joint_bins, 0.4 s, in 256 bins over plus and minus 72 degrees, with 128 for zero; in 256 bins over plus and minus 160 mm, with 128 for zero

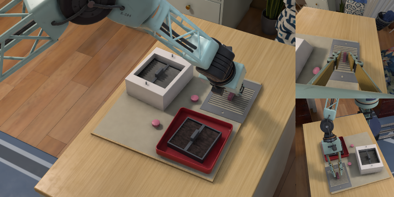R joints 37 60 81 -116 -24 84, 950 -548 862, 57 2 -82, 3 -100 0, 32. Torso joints 159. Camera -131 -905 2001, 58 37 -73, 50 -86 -5

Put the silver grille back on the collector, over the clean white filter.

128 130 128 132 129 124 43 128
